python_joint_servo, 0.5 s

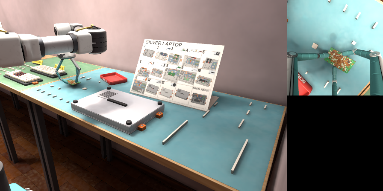R joints 96 22 -87 88 -93 99 162, 539 -17 21, -1 -12 -99, 11 99 -12, 51, tips 0 -29 183, 30 14 185, -30 15 185. Torso joints 263. Base. Camera -230 -952 418, 79 48 -39, 51 -86 -1
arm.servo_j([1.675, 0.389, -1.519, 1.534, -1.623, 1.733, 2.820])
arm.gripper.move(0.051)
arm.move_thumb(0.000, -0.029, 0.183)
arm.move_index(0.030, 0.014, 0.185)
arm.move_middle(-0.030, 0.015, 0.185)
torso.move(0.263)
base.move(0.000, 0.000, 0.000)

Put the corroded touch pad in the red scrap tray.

arm.servo_j([1.678, 0.389, -1.517, 1.534, -1.620, 1.738, 2.820])
arm.gripper.move(0.032)
arm.move_thumb(0.000, -0.025, 0.182)
arm.move_index(0.017, 0.010, 0.181)
arm.move_middle(-0.017, 0.010, 0.181)
